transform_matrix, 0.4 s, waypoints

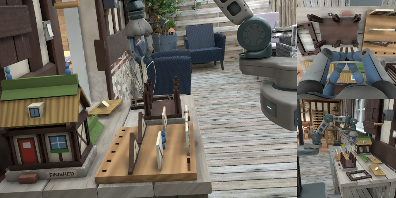R 567 -261 262, -5 -1 -100, 73 69 -4, 10, tips 0 -14 156, 14 0 156, 0 15 156, -15 0 156. Base. Camera 459 1105 460, 7 -96 -25, -99 -5 -10
matrix: -0.686 0.725 -0.055 0.567 0.727 0.687 -0.007 -0.261 0.032 -0.045 -0.998 0.262; gripper: 0.010; thumb: 0.000 -0.014 0.156; index: 0.014 0.000 0.156; middle: 0.000 0.015 0.156; ring: -0.015 0.000 0.156
base: 0.000 0.000 0.000

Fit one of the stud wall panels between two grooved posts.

matrix: -0.687 0.725 -0.054 0.567 0.726 0.687 -0.008 -0.263 0.031 -0.045 -0.999 0.255; gripper: 0.000; thumb: 0.000 -0.003 0.150; index: -0.005 -0.002 0.145; middle: 0.000 -0.004 0.145; ring: 0.003 -0.002 0.146
